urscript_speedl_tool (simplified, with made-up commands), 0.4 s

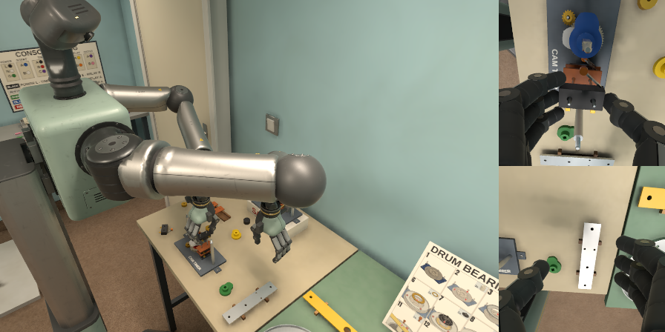R 63 750 715, 0 100 0, 75 0 -67, 73, tips 0 -46 145, 23 45 147, 0 44 147, -23 45 146. L -165 817 841, -3 100 2, 78 1 63, 45, tips 0 32 145, 23 -26 146, 0 -31 147, -23 -27 147. Base. Camera 939, 0 53 85, 100 0 0

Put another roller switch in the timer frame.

right: speedl(in_tool([0.000, 0.000, 0.000, 0.00, 0.00, 0.00]), a=5)
right: rq_move(107)
right: set_thumb([0.000, 0.000, 0.000])
right: set_index([0.000, 0.000, 0.000])
right: set_middle([0.000, 0.000, 0.000])
right: set_ring([0.000, 0.000, 0.000])
left: speedl(in_tool([-0.003, 0.001, 0.085, 0.00, 0.00, 0.00]), a=5)
left: rq_move(194)
left: set_thumb([0.000, 0.000, 0.000])
left: set_index([0.000, 0.000, 0.000])
left: set_middle([0.000, 0.000, 0.000])
left: set_ring([0.000, 0.003, 0.000])
set_base([0.000, 0.000, 0.000])
